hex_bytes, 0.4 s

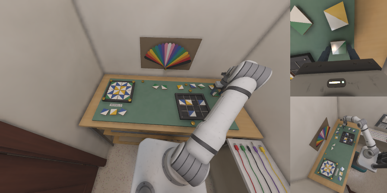R 613 641 543, 0 100 0, 99 0 -12, 57. Base. Camera 672, 0 78 62, 100 0 0

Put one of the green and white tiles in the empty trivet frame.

7FE7FF80E8017FE7F8A97800800800
